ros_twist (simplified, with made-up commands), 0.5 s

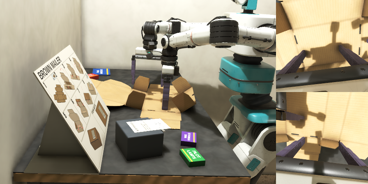R 501 -21 902, 1 0 -100, 99 -17 1, 128. L 433 142 865, 1 0 -100, -17 -99 0, 127. Camera 623 1323 1282, -6 -95 -30, -100 4 4

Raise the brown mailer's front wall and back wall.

right_twist: {linear: {x: -0.072, y: 0.015, z: 0.088}, angular: {x: 0.05, y: 0.35, z: 0.01}}
right_gripper: {position: 0.128}
left_twist: {linear: {x: 0.000, y: 0.000, z: 0.000}, angular: {x: 0.00, y: 0.00, z: 0.00}}
left_gripper: {position: 0.128}
